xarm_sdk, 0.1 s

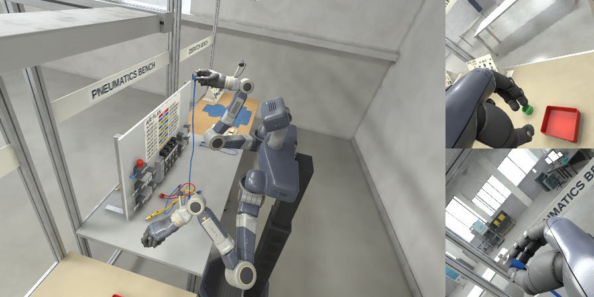R 445 -43 1691, 61 79 -1, 79 -61 7, 9, tips 14 34 124, 24 59 124, 5 58 124, -10 43 56, -22 42 51. L 405 452 1185, 17 13 -98, -77 -60 -21, 27, tips 15 -26 124, 23 -68 125, 6 -68 125, -10 -40 66, -22 -39 60. Base. Camera 125 981 2047, 12 -82 -55, -96 -24 14
right.set_servo_cartesian([444.7, -43.5, 1691.0, 94.4, -85.8, 137.7])
right.set_gripper_position(82)
right.move_thumb(14.5, 34.4, 124.3)
right.move_index(24.4, 58.8, 124.5)
right.move_middle(5.1, 58.5, 124.3)
right.move_ring(-10.0, 42.9, 55.7)
right.move_little(-21.9, 42.2, 50.7)
left.set_servo_cartesian([405.0, 451.9, 1185.2, -167.9, 0.0, -52.3])
left.set_gripper_position(242)
left.move_thumb(15.1, -25.6, 124.0)
left.move_index(23.3, -67.6, 124.9)
left.move_middle(6.0, -68.2, 124.9)
left.move_ring(-9.8, -40.4, 66.3)
left.move_little(-21.7, -39.0, 60.1)
base.move(0.0, 0.0, 0.0)

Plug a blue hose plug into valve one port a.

right.set_servo_cartesian([445.0, -43.3, 1716.5, 94.2, -85.7, 137.9])
right.set_gripper_position(0)
right.move_thumb(18.5, 59.2, 114.3)
right.move_index(21.8, 48.0, 120.6)
right.move_middle(5.3, 46.8, 118.6)
right.move_ring(-10.1, 43.1, 55.6)
right.move_little(-21.3, 41.4, 51.1)
left.set_servo_cartesian([405.5, 452.3, 1210.3, -167.9, 0.0, -52.3])
left.set_gripper_position(243)
left.move_thumb(15.3, -25.4, 124.0)
left.move_index(23.3, -67.8, 125.0)
left.move_middle(6.0, -68.3, 124.9)
left.move_ring(-9.9, -40.8, 65.9)
left.move_little(-21.4, -39.7, 59.7)
base.move(-0.1, -0.2, 0.0)
